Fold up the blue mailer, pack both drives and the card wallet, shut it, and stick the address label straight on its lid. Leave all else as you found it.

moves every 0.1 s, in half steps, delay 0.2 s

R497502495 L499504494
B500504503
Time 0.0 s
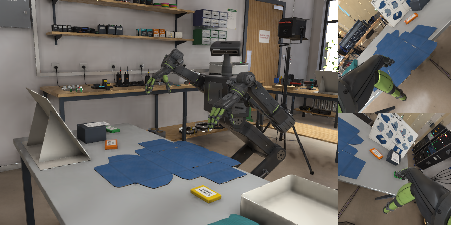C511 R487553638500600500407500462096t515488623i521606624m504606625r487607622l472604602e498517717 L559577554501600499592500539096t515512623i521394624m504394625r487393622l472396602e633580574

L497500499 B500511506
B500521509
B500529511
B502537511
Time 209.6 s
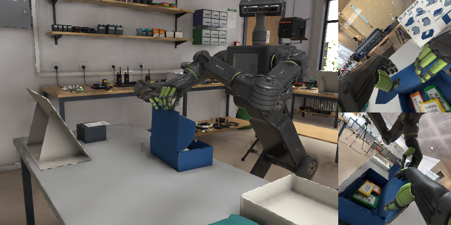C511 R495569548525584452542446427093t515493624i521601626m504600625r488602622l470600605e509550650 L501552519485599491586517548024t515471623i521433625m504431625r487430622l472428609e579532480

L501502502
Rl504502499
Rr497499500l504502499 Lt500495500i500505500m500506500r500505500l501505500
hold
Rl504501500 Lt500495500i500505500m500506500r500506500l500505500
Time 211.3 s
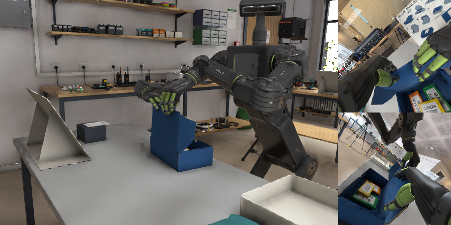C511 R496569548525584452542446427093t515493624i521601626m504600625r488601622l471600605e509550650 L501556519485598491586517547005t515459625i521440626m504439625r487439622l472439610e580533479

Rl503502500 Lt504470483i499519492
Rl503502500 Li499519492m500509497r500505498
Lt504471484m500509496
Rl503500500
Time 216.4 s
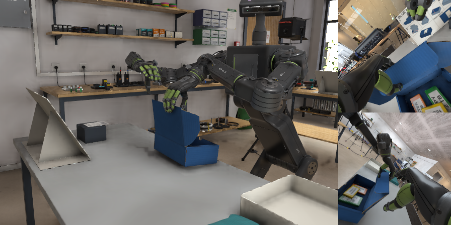C511 R484536560525584452542446427093t515493624i521601626m504600625r487602621l473597606e502533654 L506553521485598492586517548044t516485624i521426625m504426625r487426622l472424609e580533479

L509460488500502500500t499504501i500492501m500492501r500491500l500490500e503474489
L509464483500508500500t500513501i500485500m500484500r500483500l500487498
L507472484500516500500t500511501i500486500m500485500r500486500l500488497
L507478484500526500500t500510500r500487500
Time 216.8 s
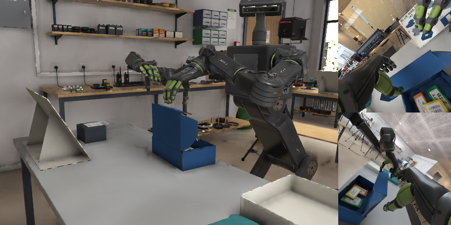C511 R484536560525584452542446427093t515493624i521601626m504600625r487602621l473597606e502533654 L507544520485598492587518547065t515495624i521415626m504415626r487415622l472414609e579528478

L506484483500534500500l500495498
L506486483500538500500l500497499
L506486483501538502500
L506486483501536502500
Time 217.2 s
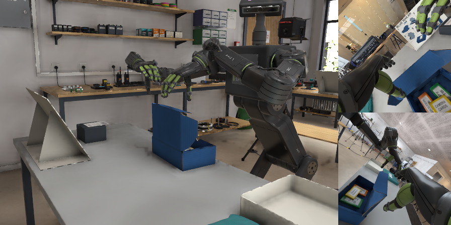C511 R484536560525584452542446427093t515493624i521601626m504600625r487602621l473597606e502533654 L508540516484599494594517530090t515506625i521401626m504401626r487400622l472403606e586526473

L506486483500536500500
L506484483500536500500
L506486483501536502500
L504486484501538502500
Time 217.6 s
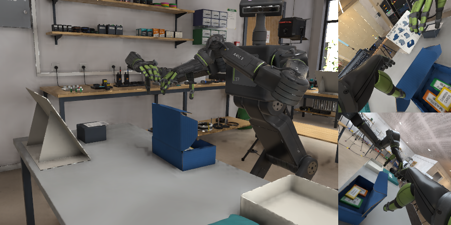C511 R484536560525584452542446427093t515493624i521601626m504600625r487602621l473597606e502534654 L509537513483598499598517502090t515506624i521401626m504400626r487400622l472401605e594526468

L505486485500534500500
L504490491500522500500
hold
hold
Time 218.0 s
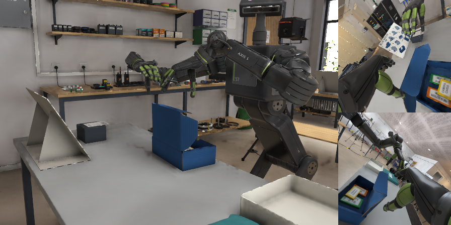C511 R484536560525584452542446427093t515493624i521601626m504600625r487602621l473597606e502534654 L509534509483598504595517476090t515506624i521401626m504400626r487400622l472401605e599525466

hold
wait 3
L504500502
hold
L503498501
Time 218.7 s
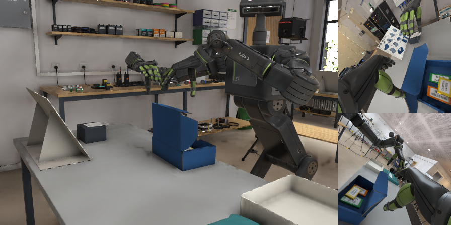C511 R484536560525584452542446427093t515493624i521601626m504600625r487602621l473597606e502533654 L509534509483598505594518472090t515506624i521401626m504400626r487400622l472401605e599525466

hold
R502498499t500499500i500501500m500501500r501501500l499504498 L502498499500502500500t500502500i500497500m500498500r500498500l500497499
R505502493504506502500 L507502492503512505500
R507506484508512502500m500501500 L512508484506524510500
R509506479511516503500 L515512478508530514500
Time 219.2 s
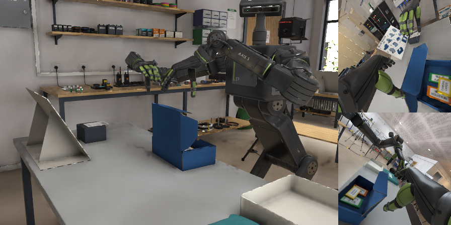C511 R484536560525584452541446427094t515492624i521602625m504601625r487602621l472598605e502534654 L510534509483598505594518470093t515507624i521399626m504399626r487399622l472400605e600525466

R509506476511518503500l500502499 L515510478508532514500
R509508479509518504500 L512510477508532514500e527516498
R508508482509516504500 L511510480508530514500
R508508482511516503500 L511512480508530514500
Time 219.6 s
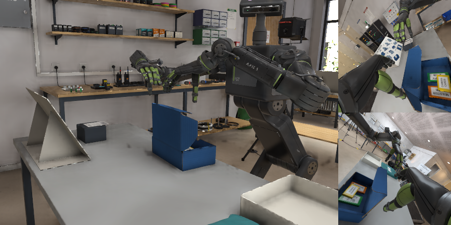C511 R485539555517589457533454418095t515492624i521602626m504601625r488603621l472600605e502532655 L512537504476596516583529451095t515508624i521398625m504399626r487398622l472399604e607530465

R510510481508516502500 L510514481507528512500
R506522487505510501500 L507524489504518507500
R505536497 L505536501
R505544501 L502542508
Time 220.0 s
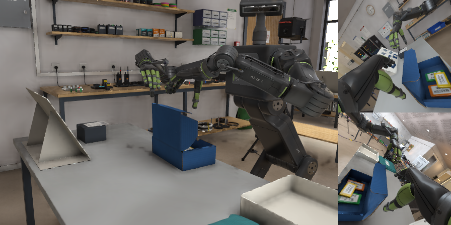C511 R486542551510592462524460411095t515492624i521602626m504601625r488603621l472601604e501531655 L514540500471592527568539438095t515508624i521398625m504399626r487398622l472399604e611534465

R505544501 L502544508
R505544501 L503544505
R505540501498502501500t500502500i500498500m500499500r500497500l500498501e508514509 L503540505500498500500t500498500i500502500r500502500l500501501
R511524503498516501500t500508502i500497501m500498501 L506524510501484502500t500491502i500505501m500502500l500502501
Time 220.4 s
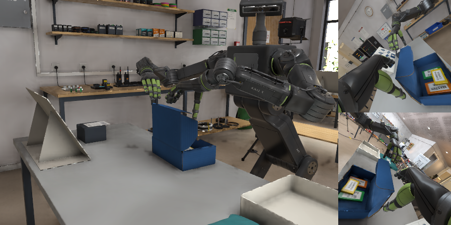C511 R487552551510592462523461411095t515492624i521602626m504601625r488603621l472601604e503535655 L514550501472592527567539437095t515508624i521398625m504399626r487398622l472399604e613538467

R516506504497530499500t500504500i500497499m500496500r500496500l500497501 L511506515502470503500t500496500i500504500m500504500r500504500l500501500
R520496502495532499500t500510502i500496501m500497500 L512498516502468503500t500490502i500505501m500503500l500502501
R518498499495528499500t501525501i500488502m500494500r500496500l500498501 L507498517502474503500t501473501i499514502m500507500r500504500l499502501
R512500497495522499500t502543496i499479501m500488500r500495500l500497502 L503500514503478505500t503455496i499524501m500512500r500504500l499502501
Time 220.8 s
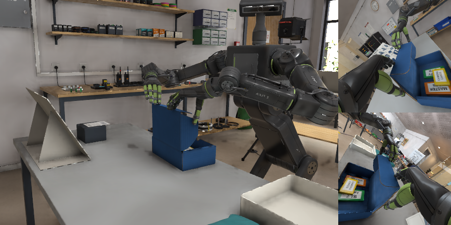C511 R489556551505591460510459409086t515497625i521598626m504599625r488599621l472598605e505536660 L515555503466591523575541448085t515502625i521402626m504401626r487401622l473402606e619540467

R510500497494520501500t503543493i499477501m500488500 L502500511503478505500t503458493i499523500m500511500
R510500497494520501500t504534489i499478497m500484498r499496500l500496502 L500504512502480503500t503469489i500524497m500513499r500505500l500503501
R511502496495518499500t503518492i500484497m501485498r500494500l500495502 L500506512502482503500t504476486i500525494m500518497r500510500l500505502
R512506493495516499500t502500500i500498499m500499500r500499500l500499500 L499508514502482503500t504489494i500516497m501515498r500508500l499503501
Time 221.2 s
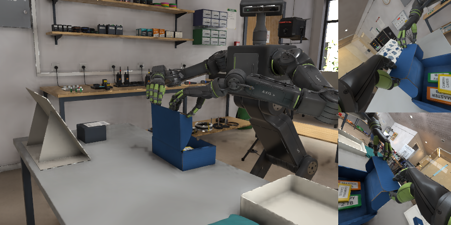C511 R491556550496589455494455411037t514533623i520581628m504589625r488594621l472595607e506536665 L515554505459589518581545462036t514466624i521418627m504411626r487406622l472406607e624540466

R511510491496516500500t502498503m500502501r500496500l500497501 L499512514502484503500t503508501i500507498m500507500r500509500l499505501e505510504
R511510491496516500500t502496503i500503500m500505501r500499500l500501500 L498514513502486503500t503527504i500491500m500493501r500499500l500499500
R507510492496514500500t503495502i500504500m500505500r500501500l500504499 L498514513504486502500t504529503i500487500m500491501r500498500
R505508493497508499500t503494501i500506501m500506500r500505500l500506498e504514495 Lt504528501i500486500m500490501l500495499
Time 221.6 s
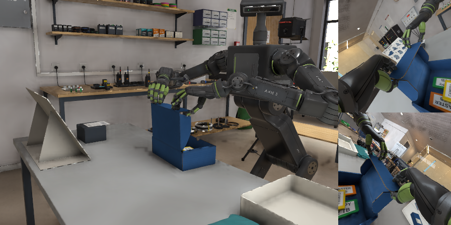C511 R492555549490586451483450415032t512534623i520578626m504583625r488589621l473589609e508539667 L515553506451586514582551474029t512468622i521426625m504422624r487416622l473415610e627541467

Rt503490500i500507502m500511500r500510500l500507497 Lt503517499i500495500m500494501
Rt503490500i500506502m500507500r500505500l500504498 Lt503509499i499500500
Rt502492500i500504501m500501500r500499500l500499500 L501500502t501500500i500502500m500499500r500503500l500503500
Rt502495500i501505499m500494500r500493500l500495502 Lt500488501i500504500m500503500r500504500l500505500
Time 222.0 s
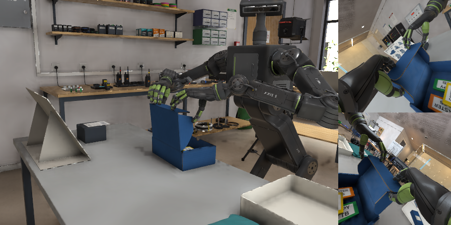C511 R493557548487585450479448417051t514524625i520587628m504593625r488597621l472597606e510542666 L514555507450585513583552479074t515501624i521412626m504410625r487413622l473411609e627544468

Rt502498500m500493500r500492500l500495502 Lt500487501
Rt502496500i501509497l500495502 Lt500489501m500504500
R501498502t501497500i500503497r500496500
hold
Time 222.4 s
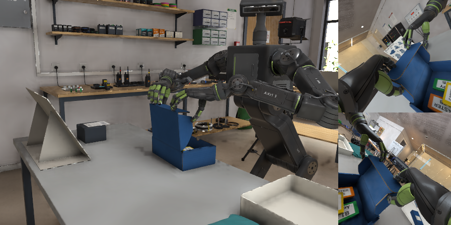C511 R493557548487586450479448417057t515517624i521589628m504589625r488590621l472592608e510542666 L514555507450586513583552479065t515493624i521415626m504410625r487417622l473415609e627544468

Rt500498500i500497498
Ri500498499m500499500
Rt501504500i500503500m500498500
Rt501507500i500502501
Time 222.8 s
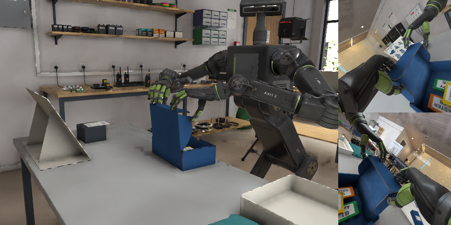C511 R493556548487586450479448417061t514514624i521591626m504588625r488587621l472589609e509542666 L514555507450586513583552479063t515491625i521415626m504410625r487417622l473416609e627544468

Rm500497500l500499500
R494496510t501504500 L507496492500498500500
R483490523 L514492476
R471488530i500501499 L515490462
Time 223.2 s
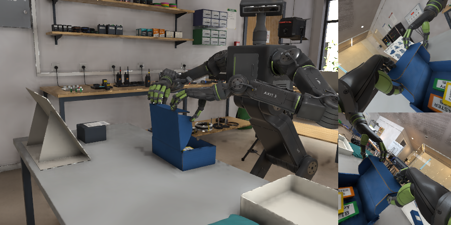C511 R493556548487586450479448417059t514517625i521593626m504588625r488587621l472589609e510542666 L514555507450586513583552479063t515491625i521415626m504410625r487417622l473415609e627544468

R463490533t501489500i500493499 L510488453t501495500i500503500m500504500r500503500l500503500
R459490521506504499500t501487500 L499488454499498494500t500503500i500498500m500501500r500497500l500497500
R461490504516508496500t500490500 L487490461496494484500
R473498493518506495500t500498500 L483498478495494480500
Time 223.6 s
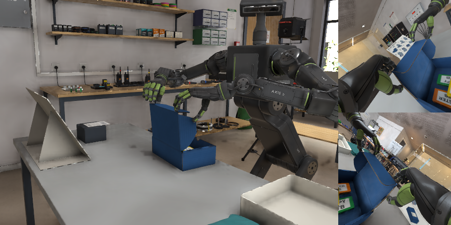C511 R486555554487586451478449417059t515513625i521589626m504585625r488587621l472588609e510537671 L517553498450586513583551479056t515488625i521417626m504415625r487418622l473417609e632538466

R488510486514506497500m500501500 L484508493496494484500l500499500
R504514484509504499500 L487512510
R519510480 L491512524
R527506478500500500500 L492506534500500500500
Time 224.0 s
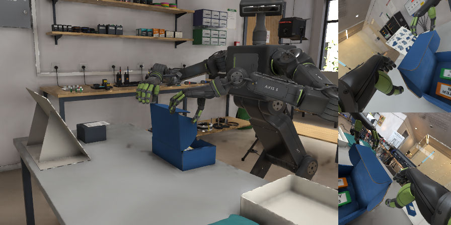C511 R481556552488591461473460413064t515507625i521586626m504586625r488587621l472588609e507535666 L513554494461592508590540482063t515492625i521414626m504414625r487414622l473412609e626537465

R527502475 L491500537
R525500474 L489498536
R525498474 L489498534t501499500
R518498483500500500500t501502500 L493498525
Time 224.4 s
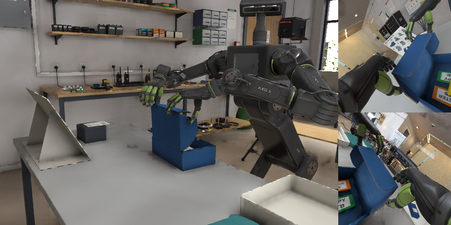C511 R485557547488592462472460413064t514506625i521586626m504586625r488587621l472588609e506537662 L511556501461592508590540482064t514494625i521414626m504414625r487414622l473412609e621540467

Lt502497500
R504498500t502503500 L500498504t502497499
Rt503503500 Lt503496499
hold
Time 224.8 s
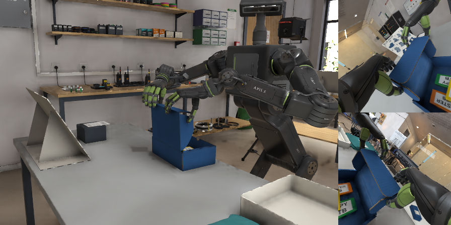C511 R488558544488592462472461412065t513506624i521586626m504586625r488587621l472588609e505539658 L510556504461592508590540482064t514494625i521414626m504414625r487414622l473412609e618542468

Rt504503500 Lt503496500
hold
hold
Lt503496501
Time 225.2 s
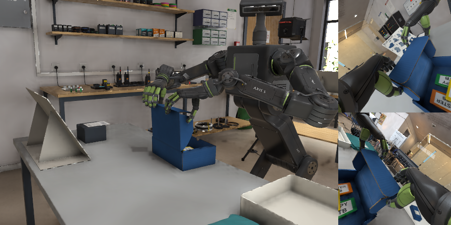C511 R488558544488592462473460412064t514507624i521586626m504586625r488587621l472588609e505539658 L510556504461592508590540482064t514493624i521414626m504414625r487414622l473412609e618543468

R507498505496498500500t502502500i500499500m500499500r500499500l500499500 L507498505499502503500t503495501i500501500m500501500
R519500512489492502500 L519500512503508510500
R527504519484488504500t503502500 L529502518504510516500t503495501
R529504523481488506500 L534504520505510518500t503496500
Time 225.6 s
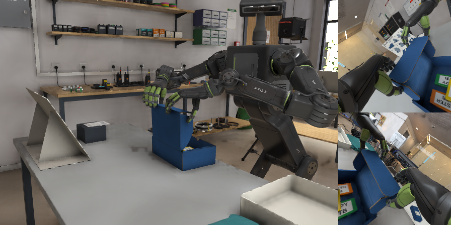C511 R489558545488591460474458413063t514508624i521586626m504586625r488587621l472588609e505539659 L510556505459591509589542480062t515492624i521415626m504415625r487414622l473412609e618542468

R527506524481486504500t503503500 L533506521505512518500
R526510522483486503500t503502500 L529508518504514516500
R526512517485486502500t503502500l500501500 L528510516506516515500
R526514517485484502500 L531512517506516515500t502498500
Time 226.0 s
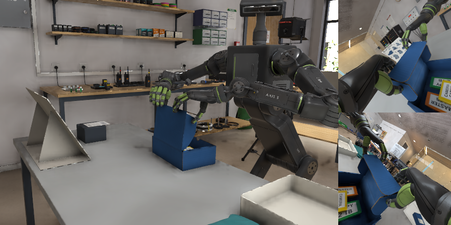C511 R495559549490584447485446417062t515508624i521585626m504585625r488586621l472587609e510541668 L517557509449584516580554474060t515490624i521415626m504415625r487414622l473412609e629542467

R525514516488484503500 L529514514504516511500t502499500i500499500m500499500
R521512516491486501500 L523514512504514507500
R517512513495488499500t502501501 L519512510503512505500t501500500
R514516513496488500500 L521514509503514505500t501501500
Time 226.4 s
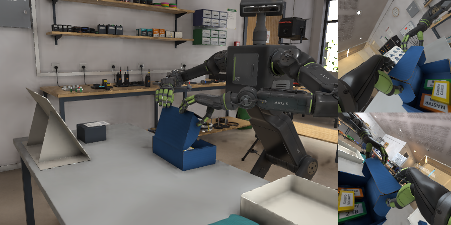C511 R501562552496578438495438422062t516509624i521585626m504585625r488586621l472588609e512537675 L523560512444579525571562467060t516490624i521414626m504415625r487414622l473412609e637537466

R518518515496486500500 L523516512503516505500i500501500
R516512512496488500500t500501500 L519512512503512505500i500502500
R510502506i501500500
Lt501500501i500502500
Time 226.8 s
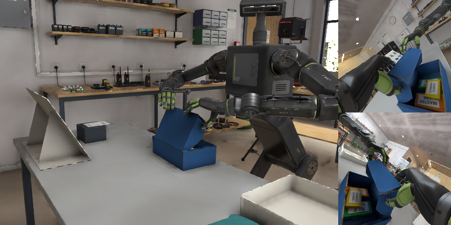C511 R504565555502576435502435424062t517508625i521586626m504585625r488586621l472588609e514538677 L527563514444576533565565461063t515491624i521413625m504414625r487414622l473412609e640539467

Li501503500
Rt500501500i500501500m500501500r500501500 Lt501501500i501502500r500499500l500499500
R510508506500494500500 L508506507500506500500
R519518512498488501500t500500499i500502500m500502500 L519518512501512502500t501501500i500501500m500499500r500498500l500499500
R523524517497486499500r500501500 L525524516501514502500l500499500
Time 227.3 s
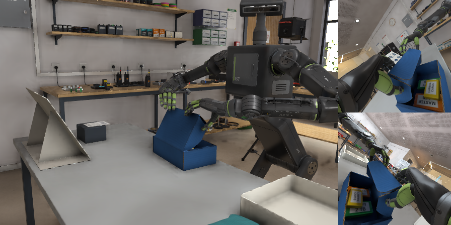C511 R505565555503576435504435424063t516507625i521586626m504585625r488586621l472588609e515541678 L527564515444575534564566461063t516493625i521414625m504414625r487414622l473412609e641541468

R526526517497484499500t501500500 L527526515501514502500t501500500
R525528516497482499500 L524528514501516502500i500501500
R520530514500482500500t501503501m500498500r500498500l500499500 L520530511500518500500t500501500m500501500r500502500l500502500
R515528510505482501500t501509500i500497500r500495500l500496500 L515526510495518496500t500492500i500505500m500502500r500507500l500507500
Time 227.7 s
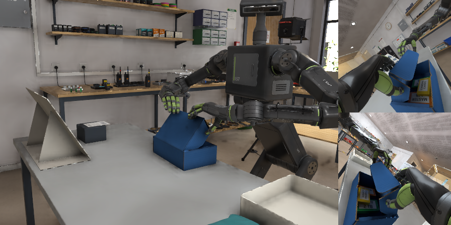C511 R510570558510574434511433426066t515506624i521588625m504587625r488587621l472588609e520548678 L532568518447574540560567455066t515495625i521414625m504414625r487412622l473410609e644546472

R513522506511482503500t501510500i500496500 L511522507492518493500i500504500
R512516505515480505500e477484483 L508516507490520490500t501492500i500504500m500502500
R510514501517480506500i500494500m500498500r500498500l500498500 L507512508488520486500t501494500i500506500m500503500r500503500l500503500
R507508500515486505500t500506500i500494500r500497500l500498500 L503506505490512490500t501494500i500506500m500503500r500503500l500503500
